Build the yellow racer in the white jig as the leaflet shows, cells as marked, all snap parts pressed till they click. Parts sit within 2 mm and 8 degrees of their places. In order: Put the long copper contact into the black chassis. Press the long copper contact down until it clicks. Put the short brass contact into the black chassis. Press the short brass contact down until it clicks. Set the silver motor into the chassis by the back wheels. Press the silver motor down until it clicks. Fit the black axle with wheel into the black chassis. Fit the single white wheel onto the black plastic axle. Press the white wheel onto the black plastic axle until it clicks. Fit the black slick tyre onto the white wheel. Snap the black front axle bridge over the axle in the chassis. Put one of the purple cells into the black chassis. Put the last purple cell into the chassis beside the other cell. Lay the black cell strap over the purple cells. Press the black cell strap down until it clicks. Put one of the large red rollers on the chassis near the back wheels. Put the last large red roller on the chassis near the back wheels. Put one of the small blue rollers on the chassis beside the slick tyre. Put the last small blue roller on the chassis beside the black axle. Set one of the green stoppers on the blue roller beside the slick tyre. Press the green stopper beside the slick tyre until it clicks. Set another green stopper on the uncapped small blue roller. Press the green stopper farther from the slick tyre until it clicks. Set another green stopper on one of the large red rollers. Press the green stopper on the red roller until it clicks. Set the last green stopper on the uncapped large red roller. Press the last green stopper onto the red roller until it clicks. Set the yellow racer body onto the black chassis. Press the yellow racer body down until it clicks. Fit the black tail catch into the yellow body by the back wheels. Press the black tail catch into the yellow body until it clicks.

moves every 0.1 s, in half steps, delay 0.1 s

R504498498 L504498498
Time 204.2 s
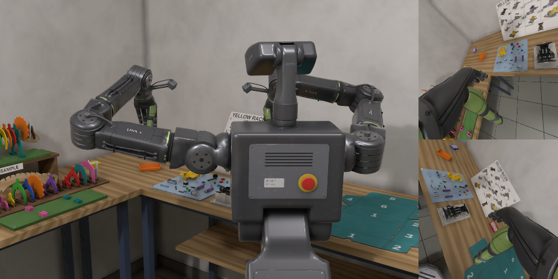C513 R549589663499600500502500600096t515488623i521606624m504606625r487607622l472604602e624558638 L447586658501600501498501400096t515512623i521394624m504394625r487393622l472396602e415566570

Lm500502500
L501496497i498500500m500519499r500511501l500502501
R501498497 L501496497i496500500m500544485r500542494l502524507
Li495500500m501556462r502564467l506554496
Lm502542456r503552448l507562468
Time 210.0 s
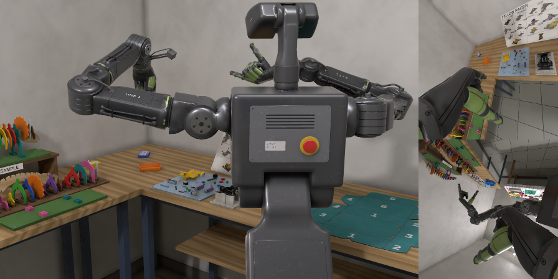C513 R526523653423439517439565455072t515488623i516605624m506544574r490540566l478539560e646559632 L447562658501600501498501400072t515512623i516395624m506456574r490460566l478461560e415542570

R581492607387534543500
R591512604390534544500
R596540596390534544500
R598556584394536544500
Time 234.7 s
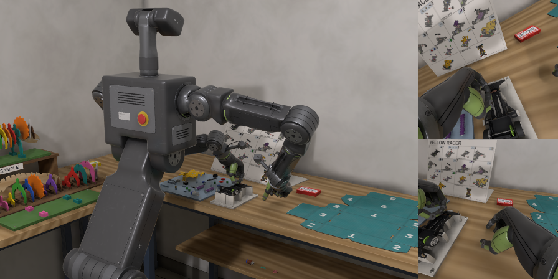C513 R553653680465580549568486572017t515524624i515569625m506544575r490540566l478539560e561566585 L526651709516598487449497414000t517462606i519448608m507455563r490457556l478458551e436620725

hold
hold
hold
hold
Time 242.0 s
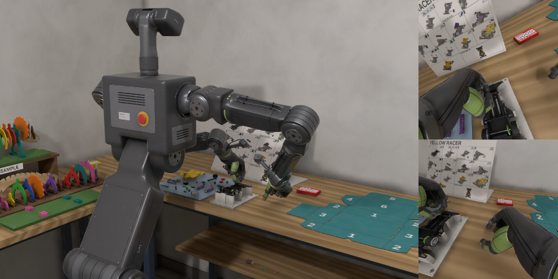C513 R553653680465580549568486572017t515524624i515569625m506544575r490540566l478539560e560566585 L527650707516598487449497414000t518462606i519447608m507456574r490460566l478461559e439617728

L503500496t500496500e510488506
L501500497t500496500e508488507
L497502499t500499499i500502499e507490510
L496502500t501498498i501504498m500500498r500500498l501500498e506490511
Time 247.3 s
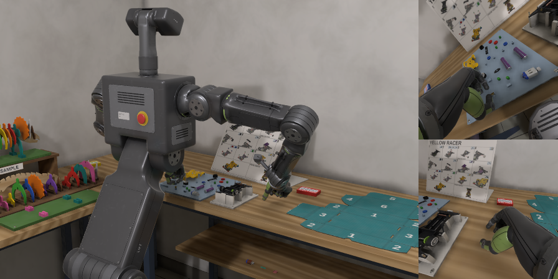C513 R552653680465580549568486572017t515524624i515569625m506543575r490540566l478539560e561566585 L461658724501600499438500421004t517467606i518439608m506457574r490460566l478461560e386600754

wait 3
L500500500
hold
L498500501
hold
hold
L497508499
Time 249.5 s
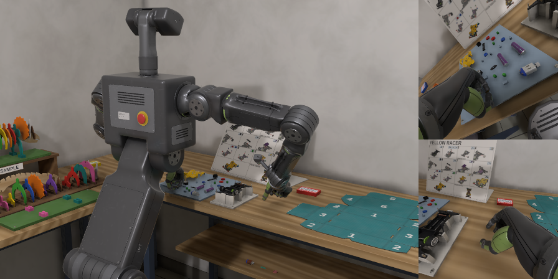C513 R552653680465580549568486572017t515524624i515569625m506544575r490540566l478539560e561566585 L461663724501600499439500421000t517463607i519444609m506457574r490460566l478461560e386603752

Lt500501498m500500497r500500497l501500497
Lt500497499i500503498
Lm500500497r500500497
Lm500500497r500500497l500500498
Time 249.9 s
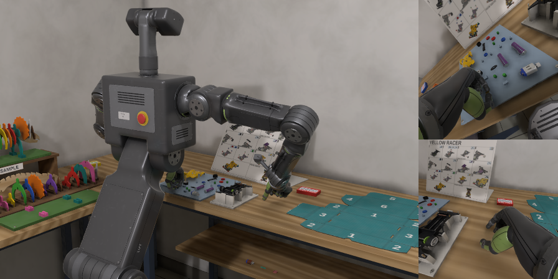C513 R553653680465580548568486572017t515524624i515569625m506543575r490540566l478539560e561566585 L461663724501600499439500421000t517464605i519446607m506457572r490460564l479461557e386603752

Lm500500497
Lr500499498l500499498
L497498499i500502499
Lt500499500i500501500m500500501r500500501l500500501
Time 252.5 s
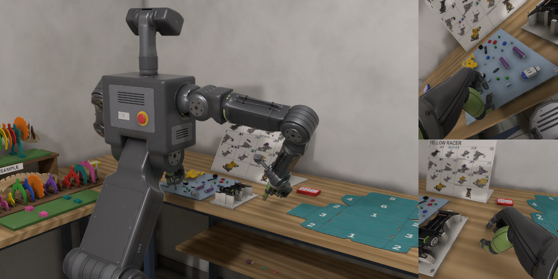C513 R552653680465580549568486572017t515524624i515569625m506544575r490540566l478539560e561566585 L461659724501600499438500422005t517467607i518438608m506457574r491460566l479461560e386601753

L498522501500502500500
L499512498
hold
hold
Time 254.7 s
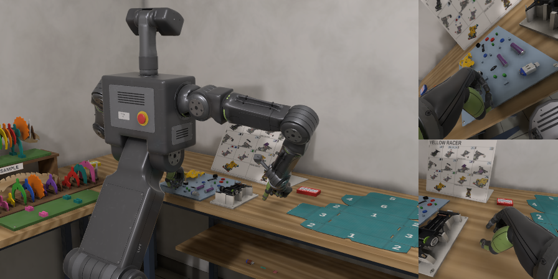C513 R552653680465580548568486572017t515524624i515569625m506544575r490540566l478539560e561566585 L461662724501600499437500422000t518463605i519447607m506456568r490459560l479460555e385602752

L552476475
L574478465500498500500e595530491
L587476459e611530483
L594474455t500498499e615528474
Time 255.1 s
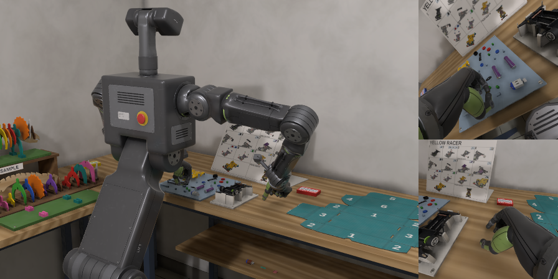C513 R552653680465580549568486572017t515524624i515569625m506544575r490540566l478539560e560566585 L472657719501600499437500422000t517463606i519448608m506456567r490459560l479460555e399607751

L595476452e613522466
L595476452e611514457
L593474453500498500500e605506454
L595474452e602498449
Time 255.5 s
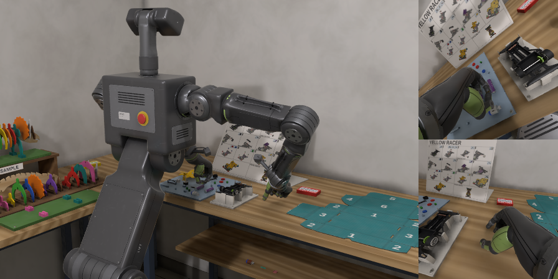C513 R553653680465580548568486572017t515524624i515569625m506544575r490540566l478539560e561566585 L493652708501600500438500422000t517463606i519448608m506456567r490459560l479460555e423612744

L589480455e590494448
L581490460501500497500e574492452
L564500467e556494457
L541512479e533498469
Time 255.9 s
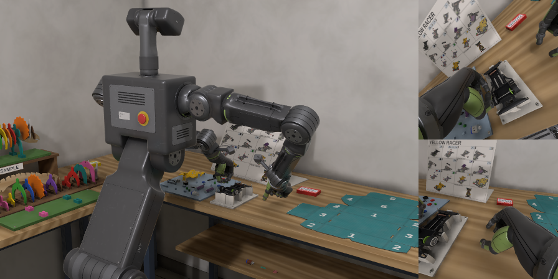C513 R553653680465580548568486572017t515524624i515569625m506544575r490540566l478539560e560566585 L514648699501600500438500421000t517463606i519448608m506456567r490459560l479460555e443611733

L519518490
hold
L499502498
hold
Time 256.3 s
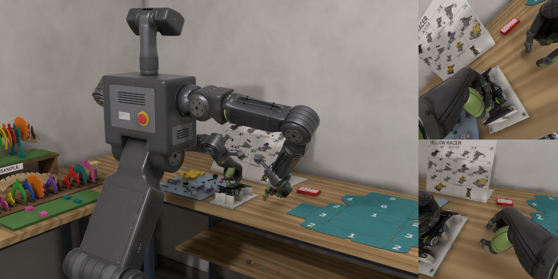C513 R553653680465580548568486572017t515524624i515569625m506543575r490540566l478539560e561566585 L520651695501600500438501421000t517463606i519448608m506456567r490459560l479460555e448611728

L497498499
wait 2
L497498499500498500500
hold
L497498499500492500500
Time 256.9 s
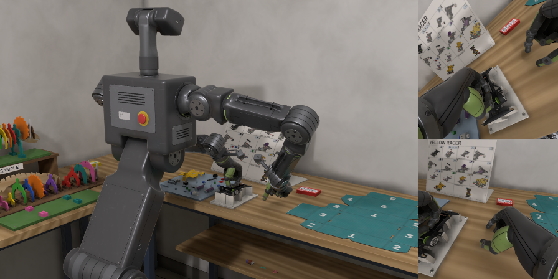C513 R553653680465580549568486572017t515524624i515569625m506544575r490540566l478539560e561566585 L520651695501600500439501421000t517463606i519448608m506456567r490459560l479460555e448611728

L496498500500482500500
L496502500500482500500
L497506499
L498506501
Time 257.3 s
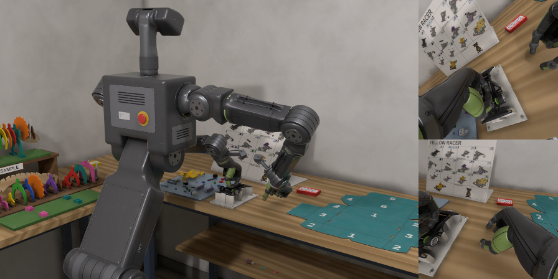C513 R553653680465580549568486572017t515524624i515569625m506543575r490540566l478539560e561566585 L520652695501600500447501415000t517463606i519448608m506456567r490459560l479460555e448612725

L498504501
L498504501
L497502499
L497502499
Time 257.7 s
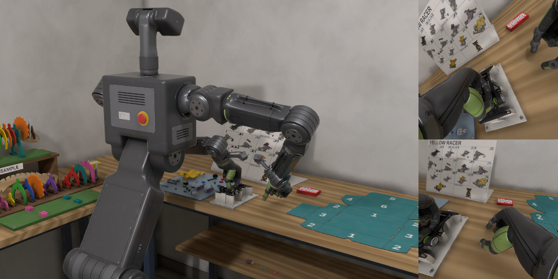C513 R553653680465580548568486572017t515524624i515569625m506544575r490540566l478539560e561566585 L520653696501600500447500415000t517463606i519448608m506456567r490459560l479460555e448612725

L497498499
hold
hold
hold
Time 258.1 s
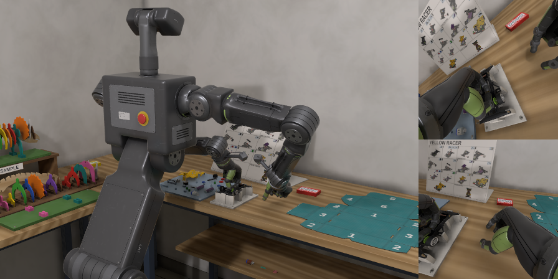C513 R553653680465580549568486572017t515524624i515569625m506544575r490540566l478539560e561566585 L520653695501600500447501415000t517462605i519448608m506456567r490459560l479460555e448612725

Lt501498499
hold
Li500501500
Lt499500500i500501500
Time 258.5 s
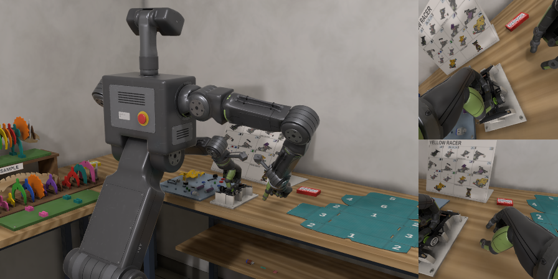C513 R553653680465580549568486572017t515524624i515569625m506544575r490540566l478539560e561566585 L520653695501600500447501415000t518462605i519448608m506456567r490459560l479460555e448612725

Lt500502500i500498500
Lt500504500i500497499
Lt500503500i500497500
Lt500501500i499496500m500500501r500500501
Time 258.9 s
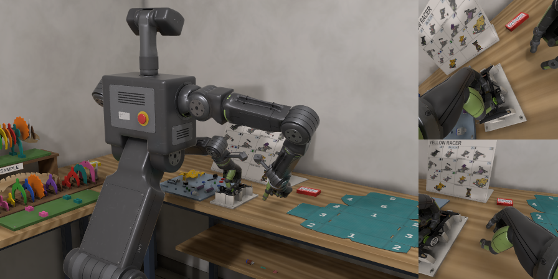C513 R553653680465580549568486572017t515524624i515569625m506543575r490540566l478539560e561566585 L520653695501600500447501415000t518465605i519445607m506456567r490459560l479460555e448612725

L497492499t500499501m500500502r500500502l500500502
L497482499m500499503r500501503l500501503
L496480497i500499500m500500502r500501503
Lm500500502r500501503l501501503
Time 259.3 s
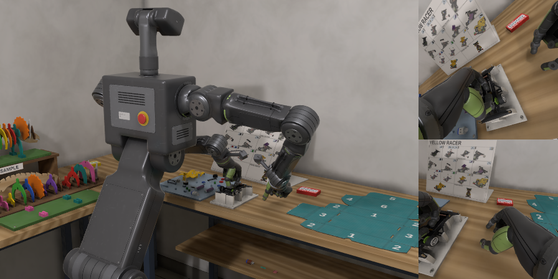C513 R553653680465580549568486572017t515524624i515569625m506544575r490540566l478539560e561566585 L520651695501600500447501415001t517465606i518442608m507455569r490460562l478461557e448612725

L497496499m500500502l500500502
Lm500500502r500500502
Lm500500502l500500501
Lt500496500i500505500m500501503
L497502499
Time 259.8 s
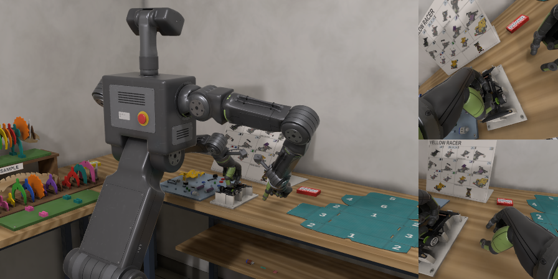C513 R553653680465580549568486572017t515524624i515569625m506543575r490540566l478539560e561566585 L520650695501600500447501415001t518464606i518442608m507456572r491460566l478461559e449612725

L498506501i501505500
L498508501t500497500i501504500
L497508499t500497500
L497508499t500497500
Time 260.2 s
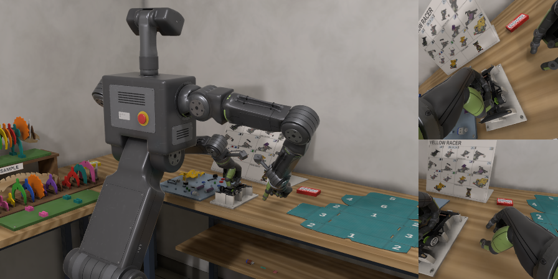C513 R553653680465580549568486572017t515524624i515569625m506544575r490540566l478539560e561566585 L520652695501600500447501415000t518460606i519447608m507457574r491460566l479461560e448612725

L497510499t500499499i500503499
L497514499t500498498i500504498m500500498r499499499l500500499
L497518499t501498499i501505497r499499498l500499498
L496520500t501498500i501506497m500500497
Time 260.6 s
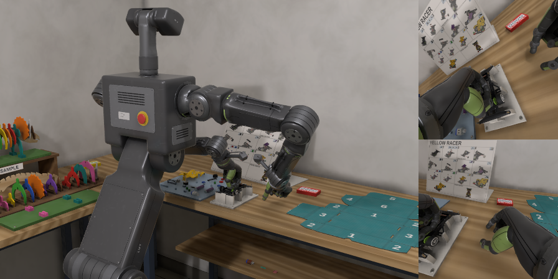C513 R552653680465580549568486572017t515524624i515569625m506543575r490540566l478539560e560566585 L520653695502600500447501415000t517459604i519447608m507457573r490460565l479461559e448613724

L496520500t501497501i501506497m500500497r500500498l501499498
L498498501500500500500t502497501i501507496r500500498l501500498
hold
L497502499t502495499i502508495m500500499r500499498l500500498
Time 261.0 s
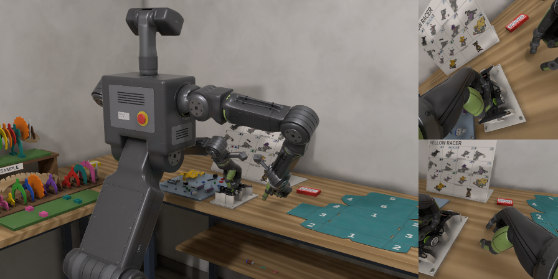C513 R552653680465580549568486572017t515524624i515569625m506543575r490540566l478539560e560566585 L520653695502600500447501415000t517458604i519448608m507456570r490460563l479460557e448613724

Lm500500498
Lt502494497i501508495
Lt501493497r500500499
L496502500499500503500i499508495r500500499l500500499
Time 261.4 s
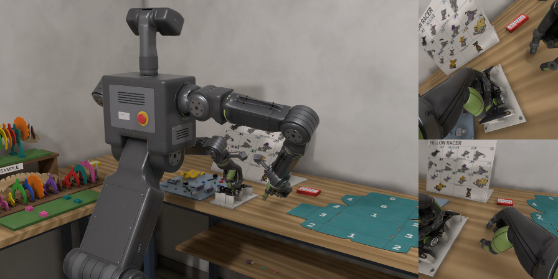C513 R552653680465580549568486572017t515524624i515569625m506544575r490540566l478539560e561566585 L520653695503600500447501415000t517458604i520448607m507456568r490459561l478460555e448613724

L488492502t502496498i501505496l501500500
L477474503501502502500t501505502i500496499m500500502r500500502l500500502
L451472510500506500500t500513502i498487500r500502503l500500502
L421486521500510500500t500514503i498485501r500502504
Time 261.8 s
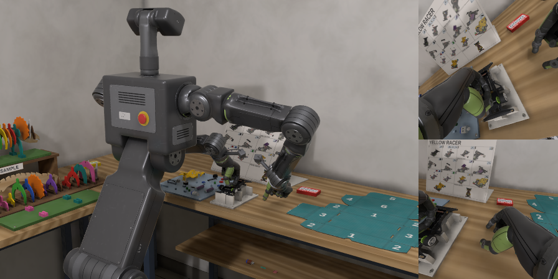C513 R553653680465580549568486572017t515524624i515569625m506544575r490540566l478539560e561566585 L517650696501600500446501416000t517460605i519446607m507457569r490459561l478460556e447613726

L402506529500514500500t500512502m499500502r500501503l500500502e422506559
L399520531498516501500t500505500m499500505e414502559
L400526530499514503500e407500551
L406528527501514502500m500500503r500499501l501500501e407496542
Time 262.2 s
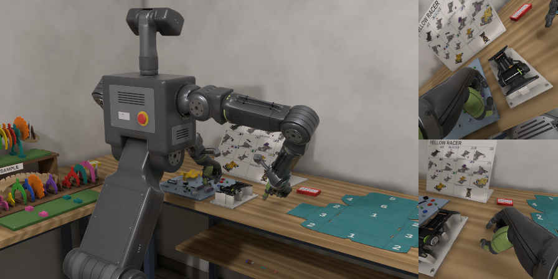C513 R552653680465580549568486572017t515524624i515569625m506544575r490540566l478539560e560566585 L497652702501600499438500422014t517473607i517433608m506457573r490461565l478460558e431614738

L425528521500510500500e422494532
L448528514498506501500e445496520
L471518506498504501500l500501501
L489506501500502500500
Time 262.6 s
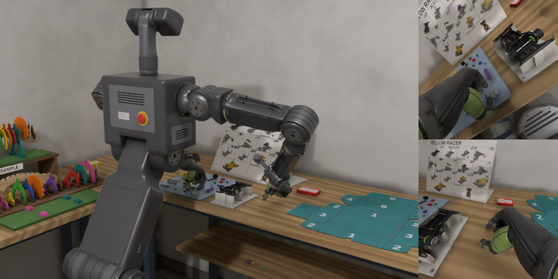C513 R552653680465580549568486572017t515524624i515569625m506544575r490540566l478539560e560566585 L482658706500600499432499426014t517473607i517432608m506457574r490460566l479460559e414613745

hold
hold
L510486497
L524472494498498501500
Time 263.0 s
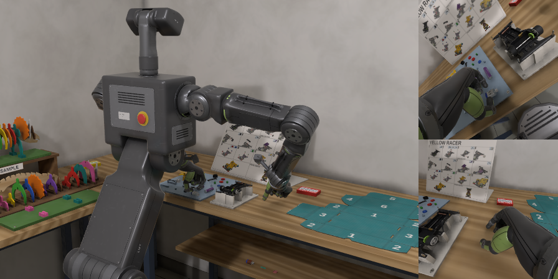C513 R553653680465580549568486572017t515524624i515569625m506543575r490540566l478539560e560566585 L482658706500600499432499427014t517473607i517432608m506457574r490460566l478461560e412613745

L549470486496496505500
L572474478494494505500
L583476472494494505500e589498467
L585478473492494506500e588492465
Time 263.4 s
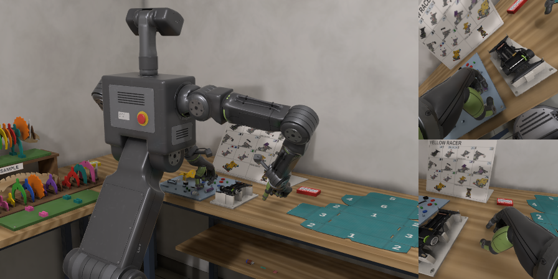C513 R553653680465580549568486572017t515524624i515569625m506544575r490540566l478539560e560566585 L494653703497600496435495424014t517473607i517432608m506457574r490460566l478461560e424614741

L584478474491494505500e581490460
L576482476493494504500e571490458
L554496483496494502500e549492468
L530510489498496501500
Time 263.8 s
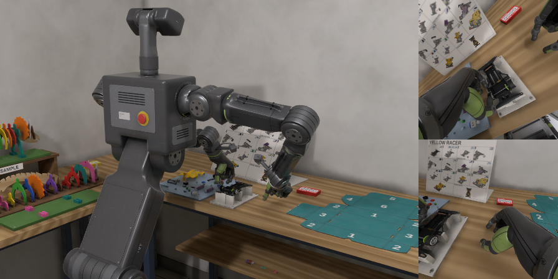C513 R553653680465580548568486572017t515524624i515569625m506543575r490540566l478539560e561566585 L512649697493599490439488422014t517473607i517432608m506457574r490460566l478461560e441612733

L511510494
L501502497
L498498501
hold
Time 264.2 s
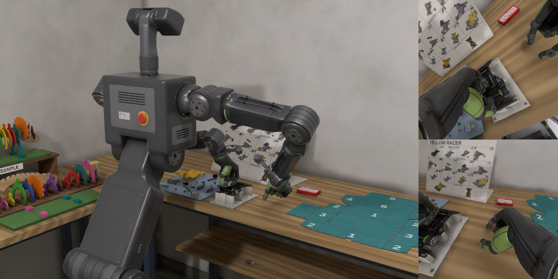C513 R553653680465580548568486572017t515524624i515569625m506544575r490540566l478539560e560566585 L515651696493599489440487421014t517473607i517432608m506457574r490460566l478461560e445611730

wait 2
L497502499497500499500
L497504499
L495504498
L495502498
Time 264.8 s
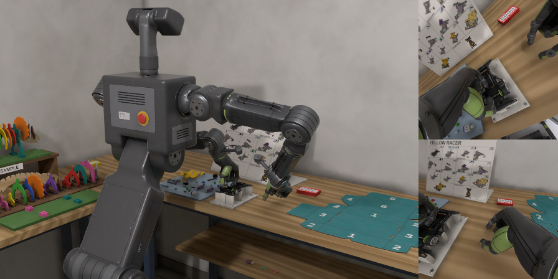C513 R553653680465580549568486572017t515524624i515569625m506544575r490540566l478539560e560566585 L515651696493599488439486422014t517473607i517432608m506457574r490460566l478461560e444612730

L495502496
L495500496
L495498496
hold
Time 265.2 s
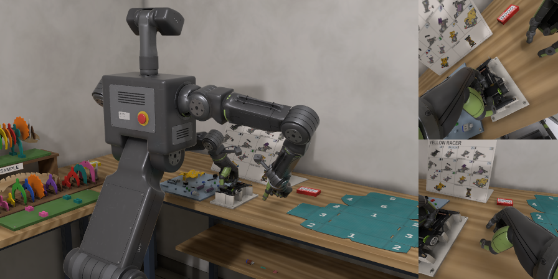C513 R553653680465580549568486572017t515524624i515569625m506543575r490540566l478539560e560566585 L515652695493599488439486422014t517473607i517432608m506457574r490460566l478461560e444612730

L496498497
L496498497
L495498496
hold
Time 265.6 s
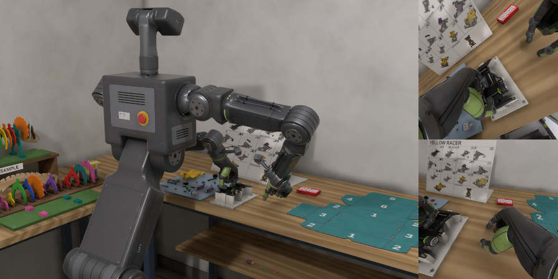C513 R553653680465580549568486572017t515524624i515569625m506543575r490540566l478539560e560566585 L514652695493599488439486422014t517473607i517432608m506457574r490460566l478461560e444612730

hold
hold
Li500501499
hold
L495498498
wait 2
L498496501i500502500
L497492504
L486480507501502497500i500502500
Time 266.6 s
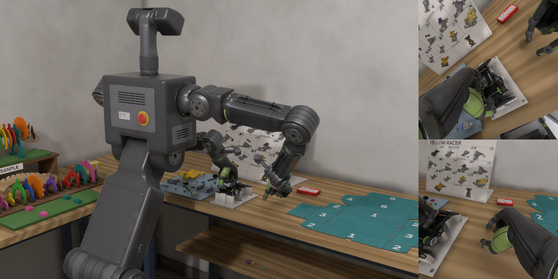C513 R553653680465580549568486572017t515524624i515569625m506544575r490540566l478539560e560566585 L514652694493599488439486422015t517473607i517432608m506457575r490460566l478461560e444613730

L466474513504504495500
L433494524508506494500i500500499
L403518535510508493500i500499500e416506551
L389530538510510493500e398502556
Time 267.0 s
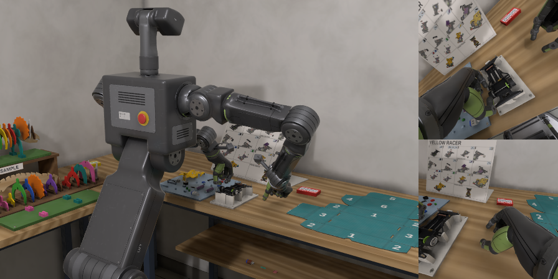C513 R553653680465580549568486572017t515524624i515569625m506544575r490540566l478539560e560566585 L507649698496600491437491423014t517473607i517433608m506457575r490460566l478461560e437613735

L394530535510510493500e395498546
L417532528508508494500e414496529
L444528518505506497500
L472516508
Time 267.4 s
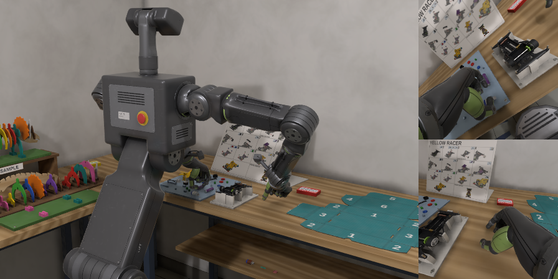C513 R552653680465580549568486572017t515524624i515569625m506543575r490540566l478539560e560566585 L485656706501600498431500427014t517473607i517432608m506457575r490460566l478461560e415613745

L492506502
L498500501500500500500
hold
hold
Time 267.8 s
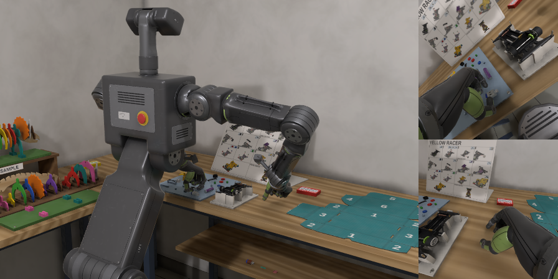C513 R553653680465580549568486572017t515524624i515569625m506544575r490540566l478539560e560566585 L482659707501600499430500428014t517473607i517432608m506457575r490460566l478461560e411612746

hold
hold
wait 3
L501506502500498500500
L501514502500496500500
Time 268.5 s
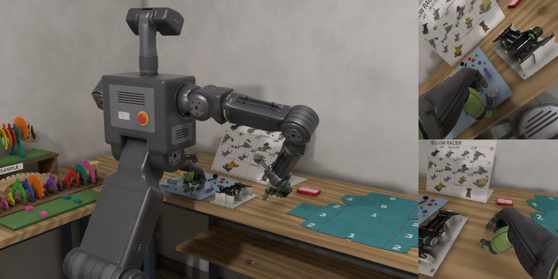C513 R553653680465580549568486572017t515524624i515569625m506544575r490540566l478539560e560566585 L482659707501600499431500428014t517473607i517432608m506457575r490460566l478461560e411612746

L500518500
L499516498
L497508499
hold
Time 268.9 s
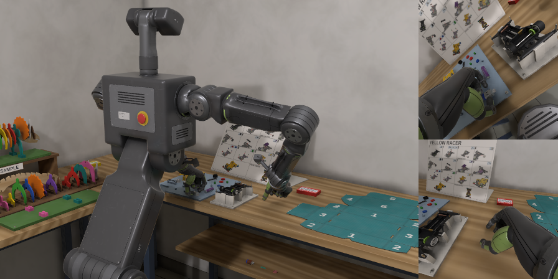C513 R553653680465580549568486572017t515524624i515569625m506544575r490540566l478539560e560566585 L483663707501600499432500427014t517473606i517432608m506457575r490460566l478461560e411614745

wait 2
Lt500495500i500505500
L498500501
Li501505500
Li501505500
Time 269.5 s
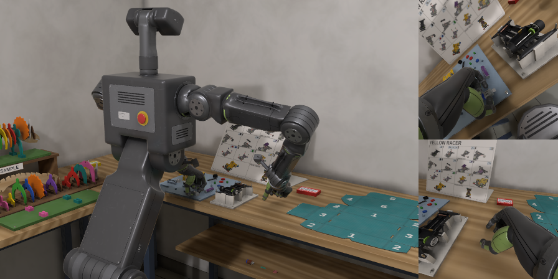C513 R553653680465580549568486572017t515524624i515569625m506544575r490540566l478539560e560566585 L482663707501600499432500427009t517470607i517435608m506457574r490460566l478461560e411614745

L497498499i501505500
Lt501501500i500501500
Lt501500498i500502498m500500499r500500499
Lt501496497i501504497m500500497r500500497l501500497
